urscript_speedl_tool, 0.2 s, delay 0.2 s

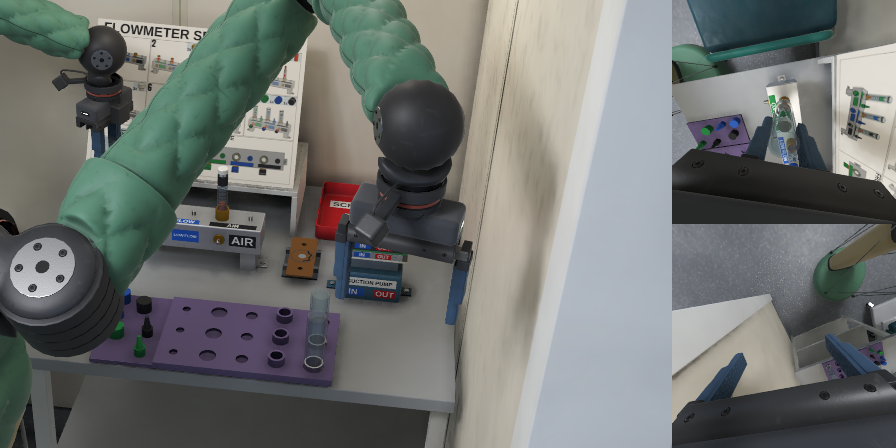R 114 707 958, 0 100 0, -96 0 28, 110. L -357 1052 1832, 0 100 0, 46 0 89, 33. Base. Camera 1272, 4 54 84, 100 -7 0

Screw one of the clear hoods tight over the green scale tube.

speedl(in_tool([-0.002, 0.001, -0.001, 0.00, 0.00, 0.00]), a=5) # right
rq_move(0) # right
speedl(in_tool([0.003, 0.000, 0.019, 0.00, 0.00, 0.00]), a=5) # left
rq_move(190) # left
set_base([0.000, 0.000, 0.00])
